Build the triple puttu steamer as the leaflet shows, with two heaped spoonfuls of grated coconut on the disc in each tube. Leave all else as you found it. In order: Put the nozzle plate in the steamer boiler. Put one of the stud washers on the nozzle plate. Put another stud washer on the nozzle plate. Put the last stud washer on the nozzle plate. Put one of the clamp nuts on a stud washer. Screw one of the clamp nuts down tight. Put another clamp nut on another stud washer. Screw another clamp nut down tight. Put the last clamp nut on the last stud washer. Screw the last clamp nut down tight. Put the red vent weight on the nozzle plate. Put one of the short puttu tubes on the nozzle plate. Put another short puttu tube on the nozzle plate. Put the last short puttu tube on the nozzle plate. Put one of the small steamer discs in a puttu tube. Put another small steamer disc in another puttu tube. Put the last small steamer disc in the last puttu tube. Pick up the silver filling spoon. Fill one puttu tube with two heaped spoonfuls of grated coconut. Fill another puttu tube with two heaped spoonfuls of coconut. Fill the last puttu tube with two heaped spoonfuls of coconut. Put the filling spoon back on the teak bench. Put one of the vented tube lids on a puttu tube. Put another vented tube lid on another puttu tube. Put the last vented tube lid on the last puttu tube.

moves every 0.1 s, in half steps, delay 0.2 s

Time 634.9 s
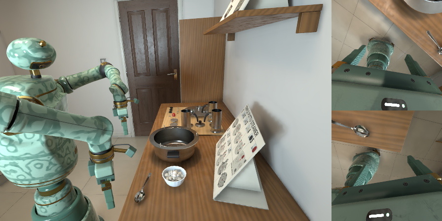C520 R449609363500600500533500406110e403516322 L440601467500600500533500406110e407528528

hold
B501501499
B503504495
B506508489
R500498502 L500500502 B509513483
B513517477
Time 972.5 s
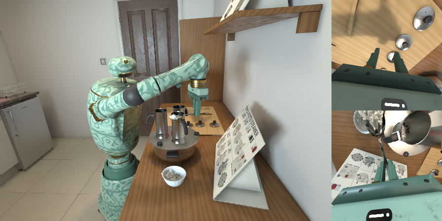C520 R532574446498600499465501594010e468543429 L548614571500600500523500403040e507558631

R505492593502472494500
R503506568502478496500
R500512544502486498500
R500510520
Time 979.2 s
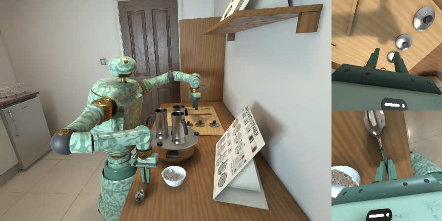C520 R470642413498600491401500517028e403577394 L548614571500600500523500403040e507558631

hold
hold
R500496502
R500478502
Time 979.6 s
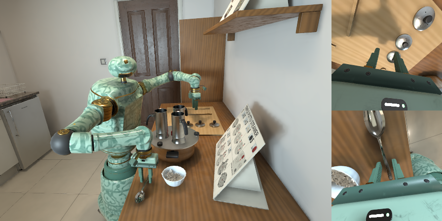C520 R470642413498600491401500517030e403577394 L548614571500600500523500403040e507558631

R500454502
R498434502
R498420502
R500410500
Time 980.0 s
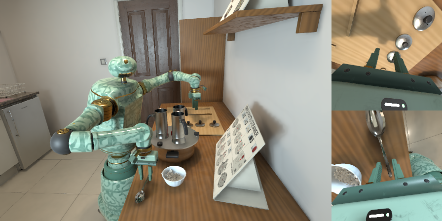C520 R470635413498600491401500516030e403576394 L548614571500600500523500403040e507558631

R500404502
R500404502502500500500
R500408502
R500426502
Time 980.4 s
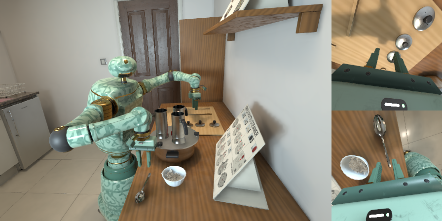C520 R470614413499600491401500517030e404573394 L548614571500600500523500403040e507558631

R500448502
R500472500
R498490500
hold
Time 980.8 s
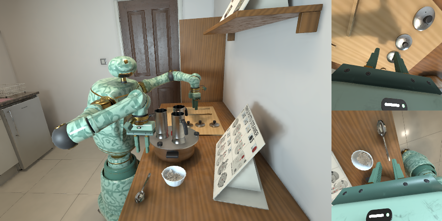C520 R470602413499600491401500517030e407571394 L548614571500600500523500403040e507558631

hold
B500499500
B503492501
B508479502
